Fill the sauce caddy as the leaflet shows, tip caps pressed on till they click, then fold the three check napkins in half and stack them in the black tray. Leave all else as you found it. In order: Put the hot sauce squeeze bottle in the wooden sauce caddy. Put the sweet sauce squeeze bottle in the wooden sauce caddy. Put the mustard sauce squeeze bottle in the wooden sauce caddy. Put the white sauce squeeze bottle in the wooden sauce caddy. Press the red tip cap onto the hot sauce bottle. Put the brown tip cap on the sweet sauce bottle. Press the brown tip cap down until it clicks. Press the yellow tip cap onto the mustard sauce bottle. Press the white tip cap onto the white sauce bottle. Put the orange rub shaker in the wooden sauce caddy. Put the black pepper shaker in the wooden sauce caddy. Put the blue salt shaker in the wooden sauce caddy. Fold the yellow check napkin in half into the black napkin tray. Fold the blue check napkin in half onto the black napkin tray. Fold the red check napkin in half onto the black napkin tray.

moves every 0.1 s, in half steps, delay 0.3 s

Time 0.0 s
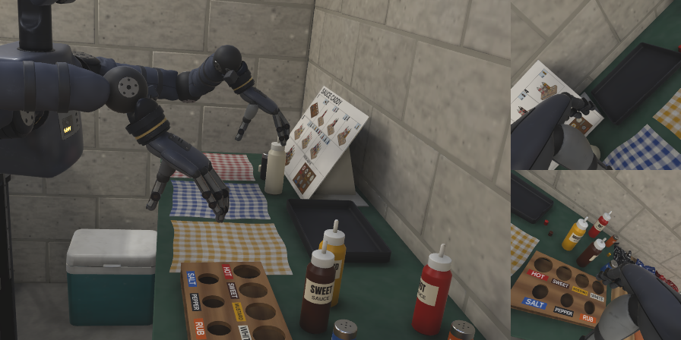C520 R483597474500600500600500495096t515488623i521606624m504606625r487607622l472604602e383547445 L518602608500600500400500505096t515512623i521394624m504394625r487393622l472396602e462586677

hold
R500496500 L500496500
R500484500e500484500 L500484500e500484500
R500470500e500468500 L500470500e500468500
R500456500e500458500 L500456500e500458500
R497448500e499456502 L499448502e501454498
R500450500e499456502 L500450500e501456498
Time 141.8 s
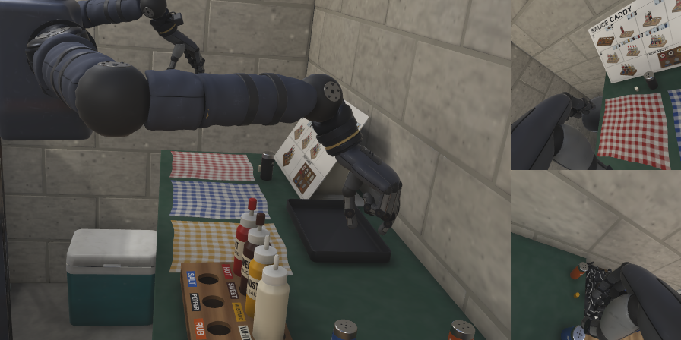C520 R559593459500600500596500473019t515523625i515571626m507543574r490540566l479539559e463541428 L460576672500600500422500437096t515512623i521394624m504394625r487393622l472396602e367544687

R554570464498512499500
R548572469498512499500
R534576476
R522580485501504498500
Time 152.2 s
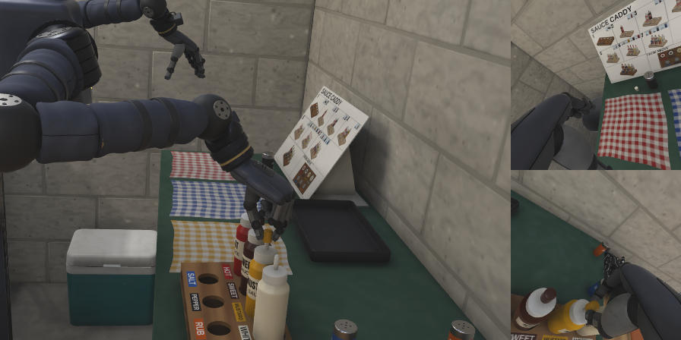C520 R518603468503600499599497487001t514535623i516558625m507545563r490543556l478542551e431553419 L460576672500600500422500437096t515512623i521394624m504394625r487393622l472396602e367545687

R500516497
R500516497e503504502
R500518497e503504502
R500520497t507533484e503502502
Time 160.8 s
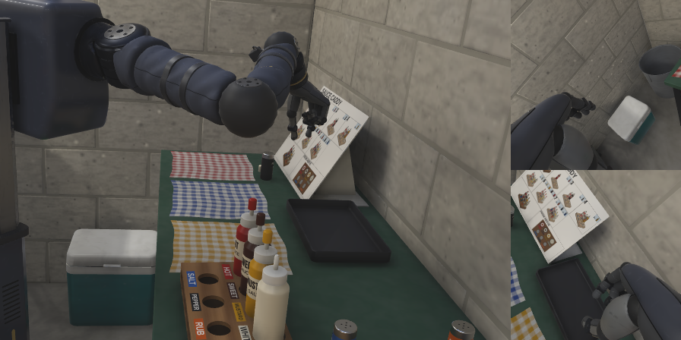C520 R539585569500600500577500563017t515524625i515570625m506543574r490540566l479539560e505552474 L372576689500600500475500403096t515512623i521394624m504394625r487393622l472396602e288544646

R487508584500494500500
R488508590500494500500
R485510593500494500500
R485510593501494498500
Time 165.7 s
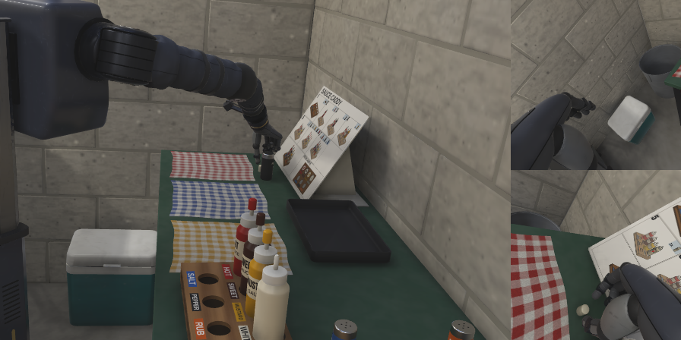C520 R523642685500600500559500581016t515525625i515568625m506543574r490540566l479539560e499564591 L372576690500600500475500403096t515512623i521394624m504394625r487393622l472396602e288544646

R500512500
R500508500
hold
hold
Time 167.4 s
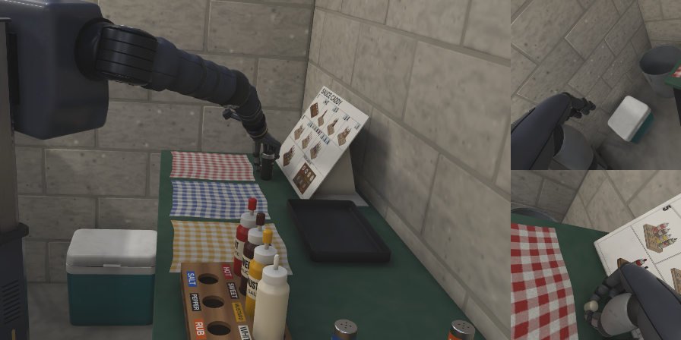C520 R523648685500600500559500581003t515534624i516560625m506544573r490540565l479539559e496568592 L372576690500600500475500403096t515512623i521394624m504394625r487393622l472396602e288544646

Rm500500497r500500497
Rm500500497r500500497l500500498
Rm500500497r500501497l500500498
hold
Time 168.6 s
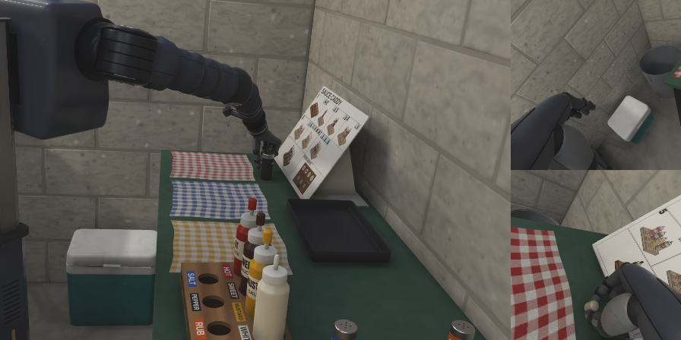C520 R522644686500600500559500581002t515535624i516560625m507544563r490542557l478541551e497567592 L372576690500600500475500403096t515512623i521394624m504394625r487393622l472396602e288544646

R498418496
R500414487
R503418477
R507426462499502502500
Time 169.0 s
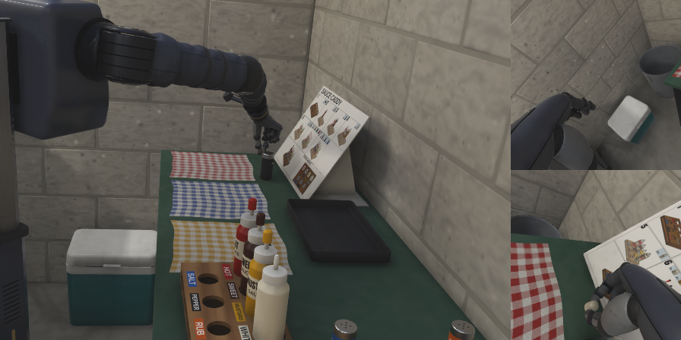C520 R522631685501600500559499581002t515535624i516560625m507545563r490542556l478542551e503559589 L372576690500600500475500403096t515512623i521394624m504394625r487393622l472396602e288544646

R512434449499506502500e542446449
R516442434499508502500
R519448424500508500500
R520454416500510500500
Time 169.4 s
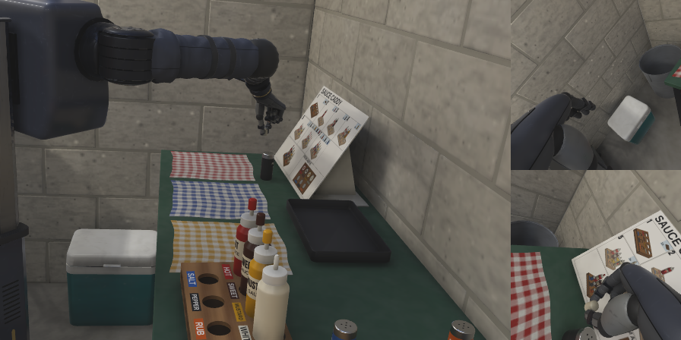C520 R523614679500600500560500580002t515535624i516560625m507545563r490542556l478542551e511547582 L372576690500600500475500403096t515512623i521394624m504394625r487393622l472396602e288544646

R521456415499510502500
R521456415499510502500
R520456416499508502500
R518456415499508502500
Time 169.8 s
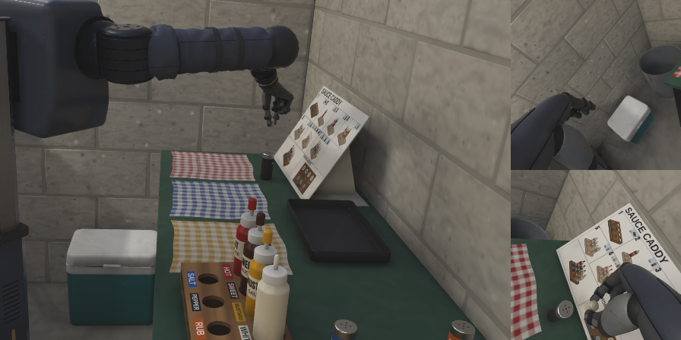C520 R527603663501600501565499576002t515535624i516560625m507545563r490542556l478542551e520538567 L372576689500600500475500403096t515512623i521394624m504394625r487393622l472396602e288543646

R520456414499510502500
R523460413499510502500
R521464412499510502500
R519470411500510500500
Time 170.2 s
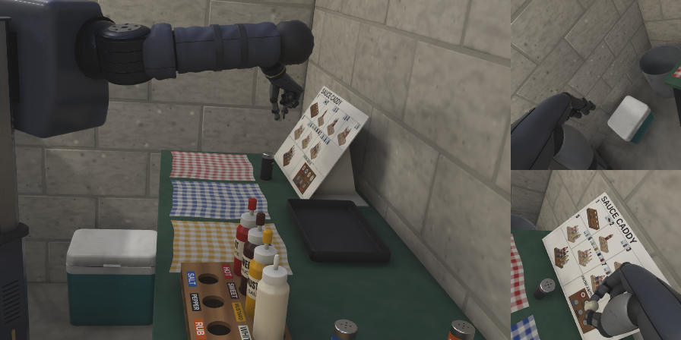C520 R531593644500600500570500571002t515535624i516560625m507545563r490542556l478542551e526533549 L372576690500600500475500403096t515512623i521394624m504394625r487393622l472396602e288543646

R518478410498512499500t503517494r500501499
R517486407497516500500
R516494406499516502500
R516498406500516500500
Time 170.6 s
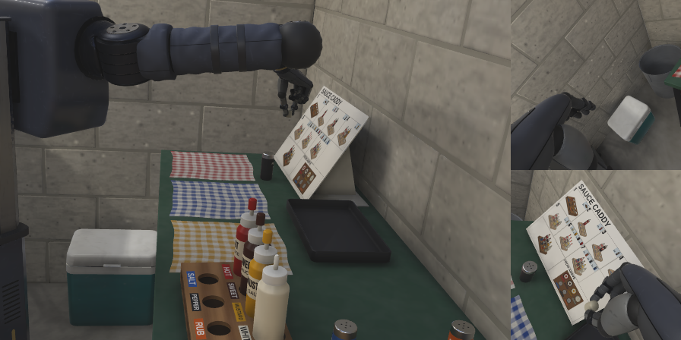C520 R536586625500600501576499565002t515535624i516560625m507545563r490542556l478542551e527532530 L372576690500600500475500403096t515512623i521394624m504394625r487393622l472396602e288543646

R517500404500516500500
R517500404499516502500
R516500403497516500500
R516500403498516499500
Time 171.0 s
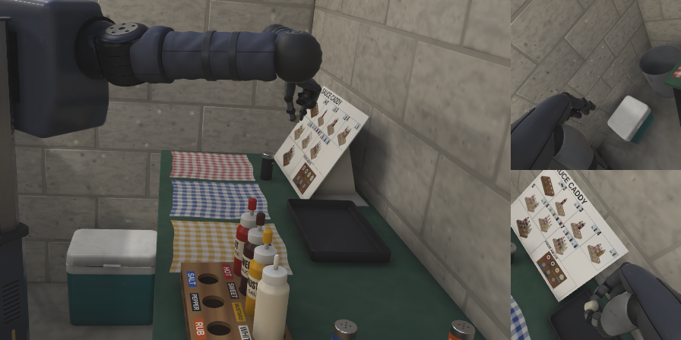C520 R539585605500600501583499556002t515535624i516560625m507545563r490543556l478542551e526535512 L372576690500600500475500403096t515512623i521394624m504394625r487393622l472396602e288543646

R514500404500516500500
R514500404499516502500e453540424
R517500404499516502500e450546430
R517500404499516502500
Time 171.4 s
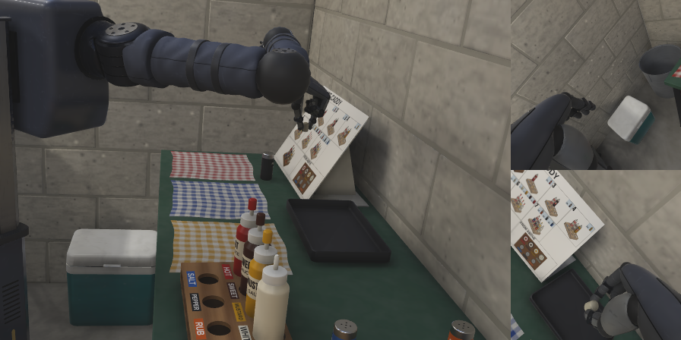C520 R543585584500600500589499545002t515535624i516560625m507545563r490543556l478542551e519541493 L372576690500600500475500403096t515512623i521394624m504394625r487393622l472396602e288543646

R514500404498516499500
R515502407498516499500
R514500414500514500500e445536454
R513500426499512502500e455532467
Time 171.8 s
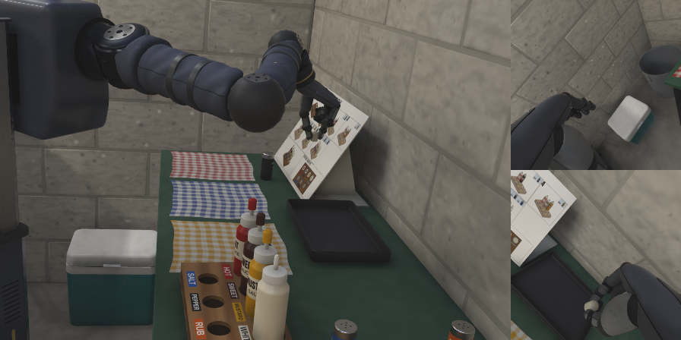C520 R546585563500600500594500534002t515535624i516560625m507545563r490543556l478542551e508550478 L372576690500600500475500403096t515512623i521394624m504394625r487393622l472396602e288544646

R511500437499512502500
R510500449498510499500
R507500459498506499500
R503500474500504500500
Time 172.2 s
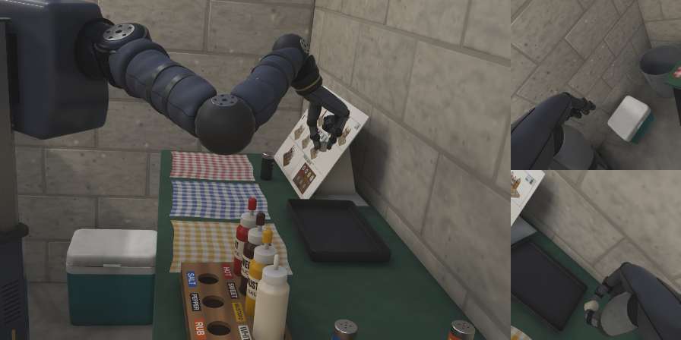C520 R549585546500600500597500525002t515535624i516560625m507545563r490543556l478542551e497558468 L371576689500600500475500403096t515512623i521394624m504394625r487393622l472396602e288544646

R501500488500502500500
hold
hold
hold
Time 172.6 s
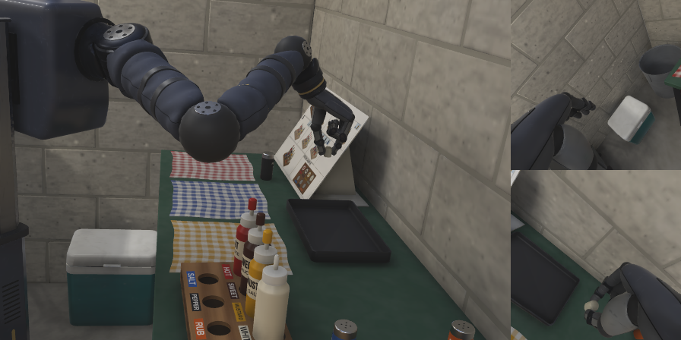C520 R550585538500600500598500520002t515535624i516560625m507545563r490543556l478542551e491560464 L371576689500600500475500403096t515512623i521394624m504394625r487393622l472396602e288544646

hold
B500500499
B500500492
B500500478
B500500461
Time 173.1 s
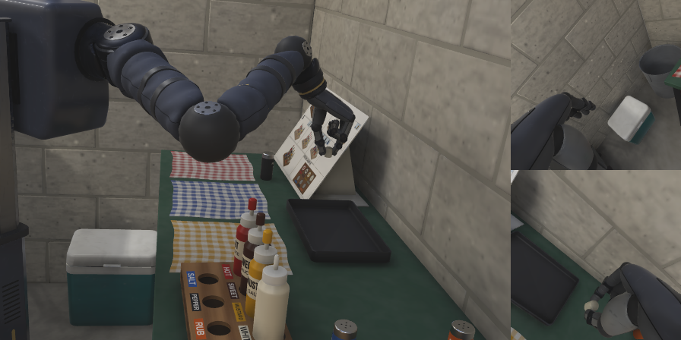C520 R550585538500600500598500520002t515535624i516560625m507545563r490543556l478542551e491560464 L372576690500600500475500403096t515512623i521394624m504394625r487393622l472396602e288544646

R502500497 L504500498 B500500447
R501500496 B500500437
B500500431
R498500499 B500500428
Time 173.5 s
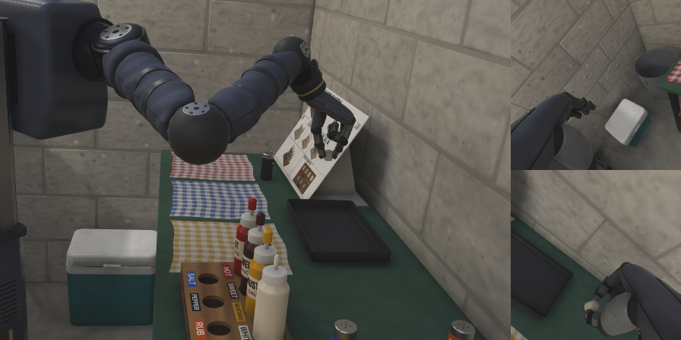C520 R549585529500600500599500514002t515535624i516560625m507545563r490543556l478542551e486560458 L380576691501600500470500405096t515512623i521394624m504394625r487393622l472396602e294544651

R498500499 L500500500 B500500430
B500500435
B500500445
R502500501 L499498502 B500500457
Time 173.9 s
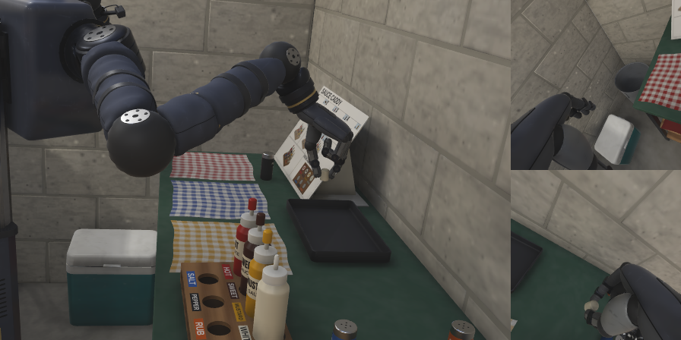C520 R542585497500600500600500494002t515535624i516560625m507545563r490543556l478542551e466560440 L409576689500600500451500413096t515512623i521394624m504394625r487393622l472396602e317544669

B500500472
R500498503 L498500503 B500500487
R501498506 L496502502
L496502502
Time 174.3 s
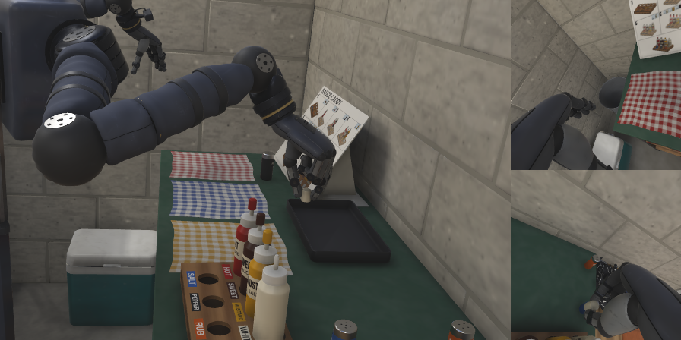C520 R532585471500600500597500478002t515535624i516560625m507545563r490543556l478542551e446560429 L433576684500600500437500422096t515512623i521394624m504394625r487393622l472396602e338545679

hold
hold
hold
R498504493500502500500
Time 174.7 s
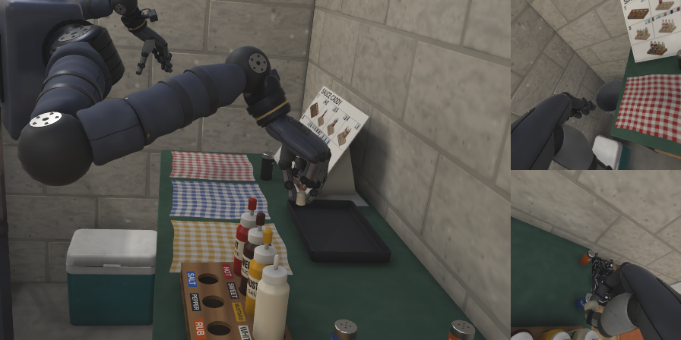C520 R530585469500600500597500475002t515535624i516560625m507545563r490543556l478542551e444560428 L435576683500600500436500424096t515512623i521394624m504394625r487393622l472396602e341544680

R493506487500504500500
R488510480500504500500
R487512474500506500500
R483516466500508500500
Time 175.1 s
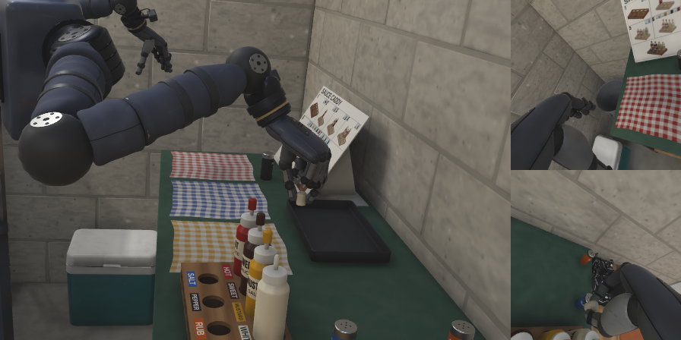C520 R530585468500600500597500475002t515535624i516560625m507545563r490543556l478542551e444560428 L435576683500600500436500424096t515512623i521394624m504394625r487393622l472396602e341544680

R481518462500510500500e463516501
R480522461500510500500e462518503
R480524461500510500500e462514503
R482526465e462512503
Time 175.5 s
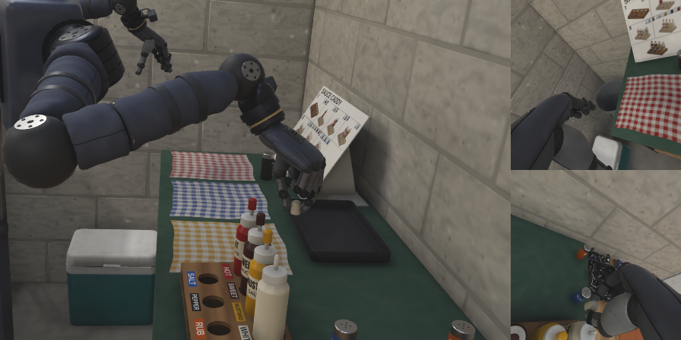C520 R527588463500600500596500471002t515535624i516560625m507545563r490543556l478542551e438562427 L435576683500600500436500424096t515512623i521394624m504394625r487393622l472396602e341544680

R485526473e466512504
R490526480
R492522484
R495516491
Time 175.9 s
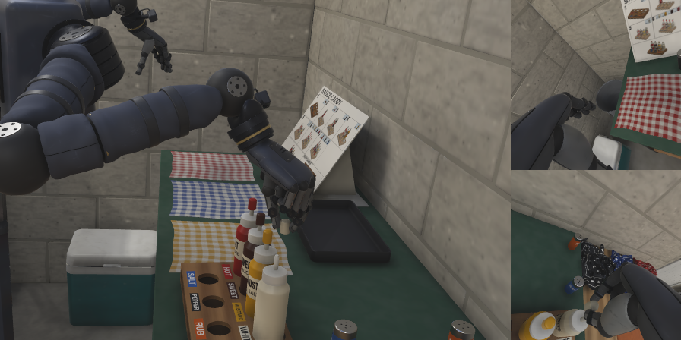C520 R523593455500600500594500465002t515535624i516560625m507545563r490543556l478542551e430565428 L435577683500600500436500424096t515512623i521394624m504394625r487393622l472396602e341544680

R497510495
hold
R498502499
hold
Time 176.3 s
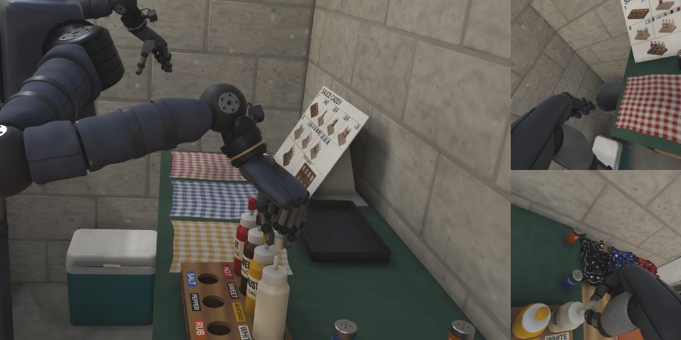C520 R521598451500600500594500465002t515535624i516560625m507545563r490543556l478542551e425566429 L435576683500600500436500424096t515512623i521394624m504394625r487393622l472396602e341544680

hold
R499502502496502502500
R500504503493502502500
R502506501
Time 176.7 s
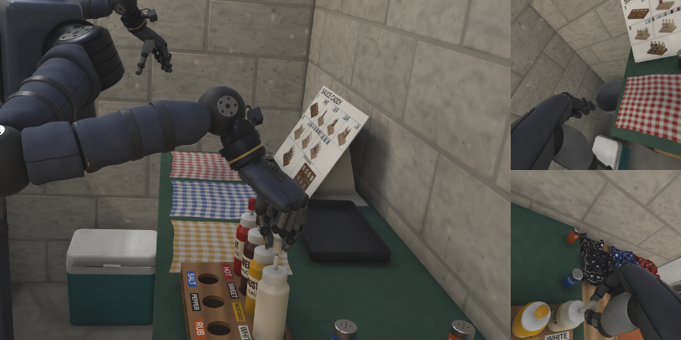C520 R521598451500600500594500465002t515535624i516560625m507545563r490543556l478542551e424566429 L435576683500600500436500424096t515512623i521394624m504394625r487393622l472396602e341544680

R500506500
R500506500
R500508500
R500508500
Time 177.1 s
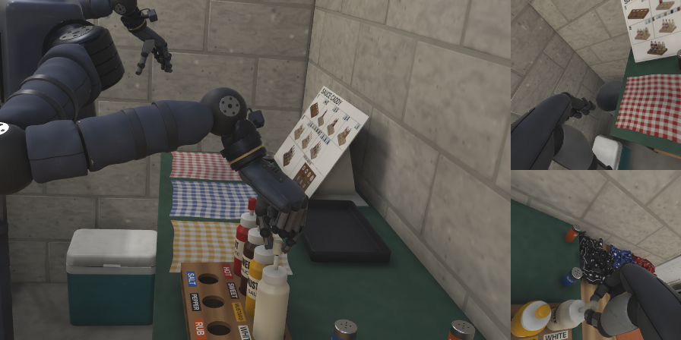C520 R521599451499600497593500464002t515535624i516560625m507545563r490543556l478542551e425565429 L435577683500600500436500424096t515512623i521394624m504394625r487393622l472396602e341544680

R500508500
R500508500
R500506500e499506502
R500506500e500508503
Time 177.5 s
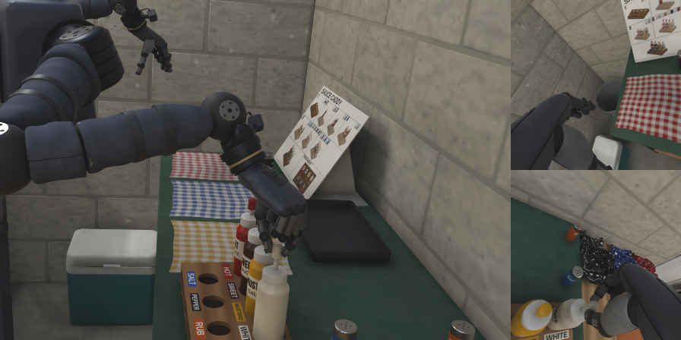C520 R521601451499600497593500464002t515535624i516560625m507545563r490543556l478542551e425565429 L435576683500600500436500424096t515512623i521394624m504394625r487393622l472396602e341544680

R500506500
R500506500
R500504500
hold
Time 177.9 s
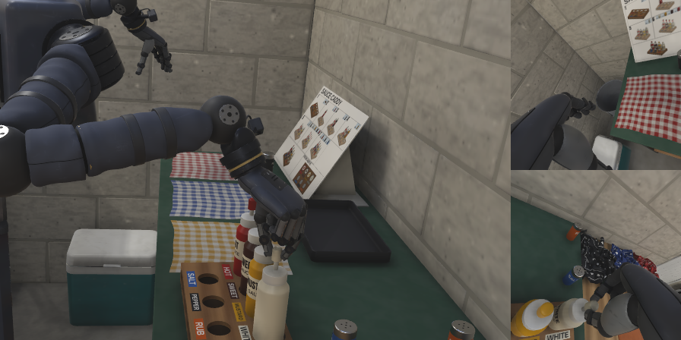C520 R521602451499600497593500464002t515535624i516560625m507545563r490543556l478542551e425566429 L435576683500600500436500424096t515512623i521394624m504394625r487393622l472396602e341544680

hold
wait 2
R498504499
hold
hold
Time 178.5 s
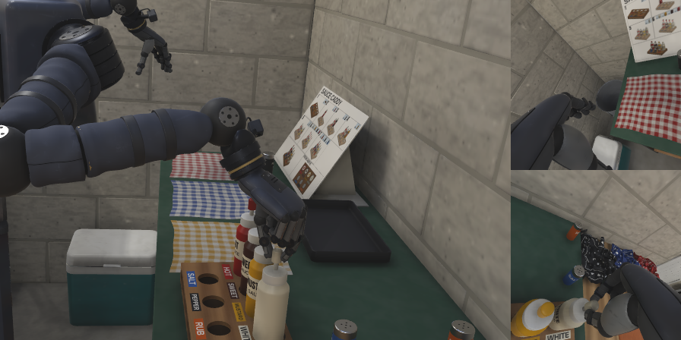C520 R521603451499600497593500464002t516535624i516560625m507545563r490543556l478542551e425566429 L435577683500600500436500424096t515512623i521394624m504394625r487393622l472396602e341544680

hold
Rt504525490i505475489m500500501r500500501
R500502500499500502500t505534483i507467482
R500504500i507466482
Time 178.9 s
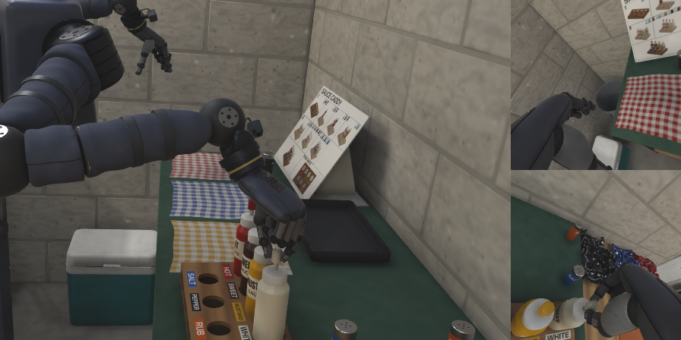C520 R521603451499600497593500464002t516535624i516560625m507545563r490543556l478542551e425566429 L435577683500600500436500424096t515512623i521394624m504394625r487393622l472396602e341544680

R500506500t504534483r500500499
R498506499i507466481m500500499
R498510499
R500512500
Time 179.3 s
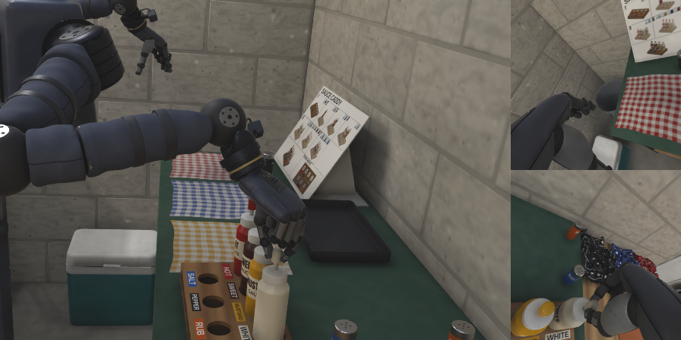C520 R521603451499600496593500464001t516536624i516559625m507545563r490543557l478542551e425566429 L435577683500600500436500424096t515512623i521394624m504394625r487393622l472396602e341544680

R500514500
R500516500
R500518497
R500520497
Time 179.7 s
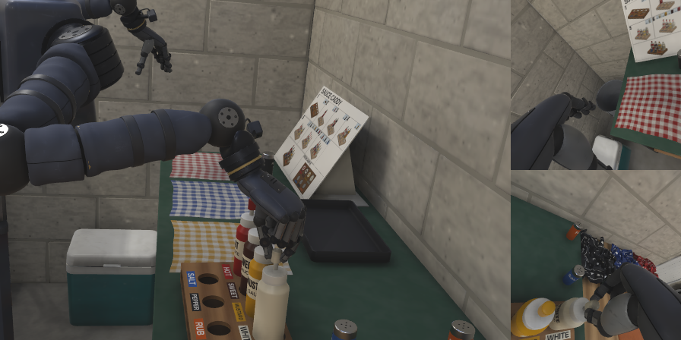C520 R521603451499600496593499464001t516536624i516559625m507545562r490543556l478542551e425566429 L435577683500600500436500424096t515512623i521394624m504394625r487393622l472396602e341544680

R500522497
hold
R500524497
hold
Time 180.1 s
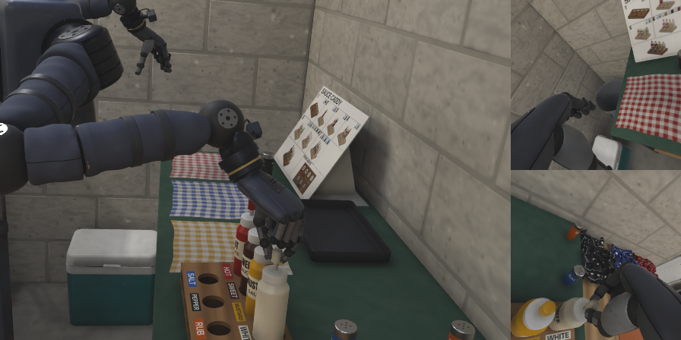C520 R521604451500600496593499464000t516536624i516559625m507545562r490543556l478542551e425566429 L435577683500600500436500424096t515512623i521394624m504394625r487393622l472396602e341544680

hold
hold
R500518497
R500512497
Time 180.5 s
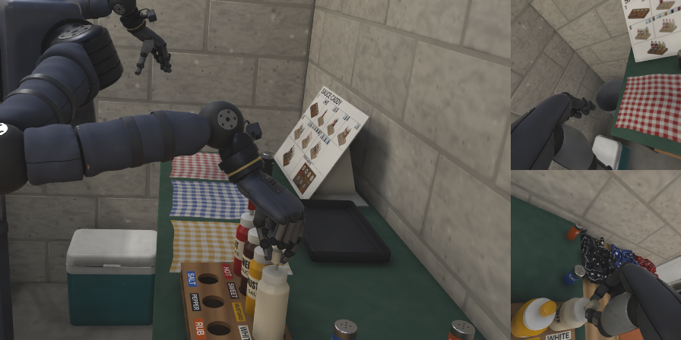C520 R521604451500600496593499464000t515537624i516559625m507545562r490543556l478542551e425566429 L435577683500600500436500424096t515512623i521394624m504394625r487393622l472396602e341544680

R500508497e499506502
R498504499
R498502499t505534482
R498498499
R500496500
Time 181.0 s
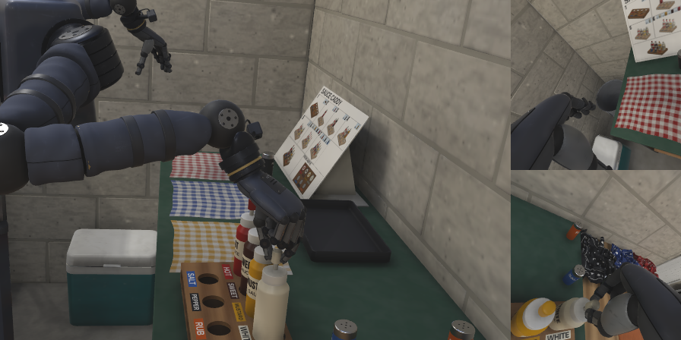C520 R521604451499600496593499464001t515536624i516559625m507545562r490543556l478542551e425566429 L435577683500600500436500424096t515512623i521394624m504394625r487393622l472396602e341544680

R500494500
hold
R499494502
R499494502
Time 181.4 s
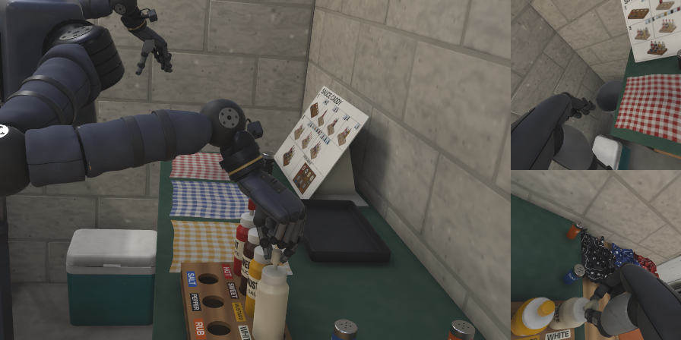C520 R521604451499600496593500464001t516536624i516559625m507545562r490543556l478542551e425566429 L435576683500600500436500424096t515512623i521394624m504394625r487393622l472396602e341544680

hold
hold
hold
R500502500
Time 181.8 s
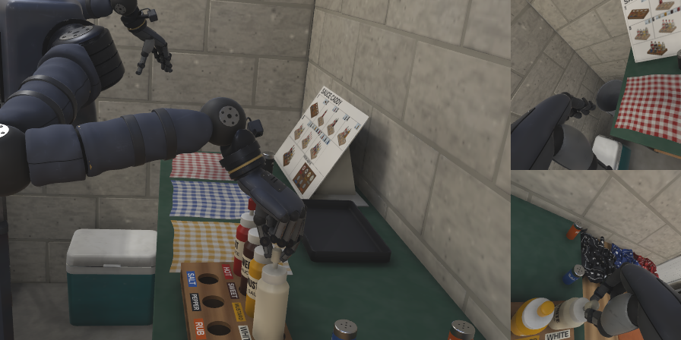C520 R521603451499600496593500464001t516536624i516559625m507545562r490543556l478542551e425566429 L435576683500600500436500424096t515512623i521394624m504394625r487393622l472396602e341544680

R500504500
R499506502
R499506502t503527488i505474488
Rt501510497i502491497
Rt500499500i500501500
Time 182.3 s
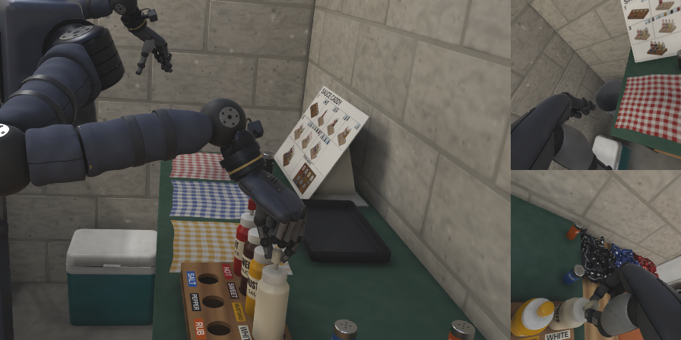C520 R521603451499600496593500464001t516536624i516559625m507545562r490543556l478542551e425566429 L435576683500600500436500424096t515512623i521394624m504394625r487393622l472396602e341544680

Rt500498500i500502500
Rt500497500i499502500
Rt500496500i500503500
Rt500491500i500508500m500499505r500500503l500499504
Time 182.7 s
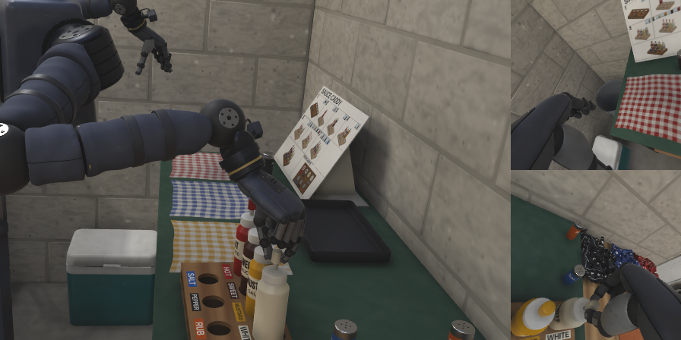C520 R521604451499600496593500464002t516535624i516561625m507545562r490543556l478542551e425566429 L435576683500600500436500424096t515512623i521394624m504394625r487393622l472396602e341544680

Rt500493500i500506500m500499504r500499504l500499503
Ri500503500m500499509r500498507l501498506
Rr500499504l500499503
Rm499500506r500501503l500500503
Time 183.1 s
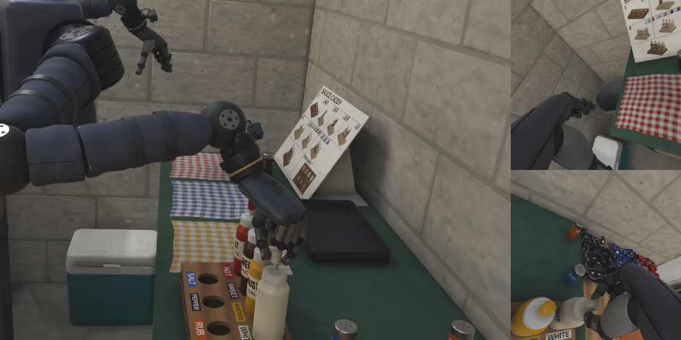C520 R521604451498600496593500464010t515530624i516565625m507544563r490543557l478541552e425566429 L435576683500600500436500424096t515512623i521394624m504394625r487393622l472396602e341544680

Rr500500502l500500502
Rr500500502
Ri499500500
Rr500499501l501500501
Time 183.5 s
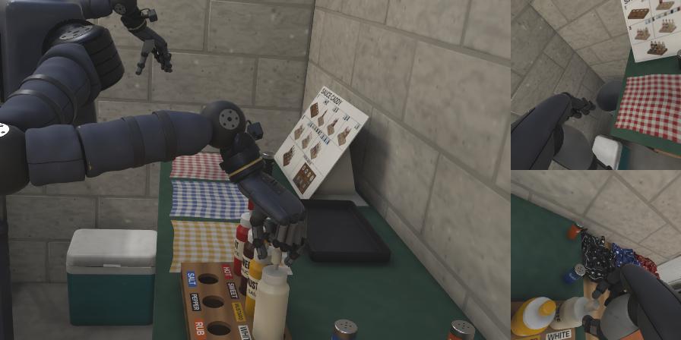C520 R521604451498600496593500464015t515525624i516569625m507543572r490541563l478540557e425566429 L435576683500600500436500424096t515512623i521394624m504394625r487393622l472396602e341544680

R500498500t500494500i500505500r500499501
R500492500t500491500i500508500r500499501
R500482500m500500501e503502500
R500470500e506502499
R503460500t500497500i500503500e510496497
R511456499t500489500i500511500e521492496
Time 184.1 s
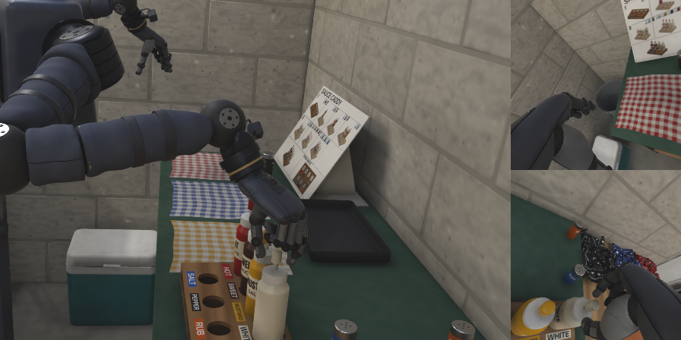C520 R521604451499600496593500464023t515521624i515573625m506543574r490540565l479539559e425565429 L435576683500600500436500424096t515512623i521394624m504394625r487393622l472396602e341544680

R526456500503498500500t500488500i500512500e534490496
R546464500e548488494
R560476499503498500500e561484497
R561482500
